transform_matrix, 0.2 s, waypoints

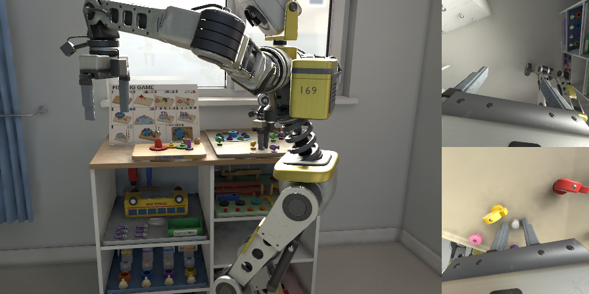R 202 -442 781, 0 0 -100, -32 -95 0, 30. L 309 466 1061, 0 0 -100, 0 -100 0, 110. Base. Camera -246 1175 1197, 36 -90 -24, -93 -37 1
right matrix: 0.948 -0.319 0.000 0.202 -0.319 -0.948 -0.004 -0.442 0.001 0.003 -1.000 0.781; gripper: 0.030
left matrix: 1.000 0.000 0.000 0.309 0.000 -1.000 0.000 0.466 0.000 0.000 -1.000 1.061; gripper: 0.110
base: 0.000 0.000 0.000

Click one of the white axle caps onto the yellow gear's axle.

right matrix: 0.948 -0.318 0.001 0.202 -0.318 -0.948 -0.005 -0.443 0.003 0.004 -1.000 0.779
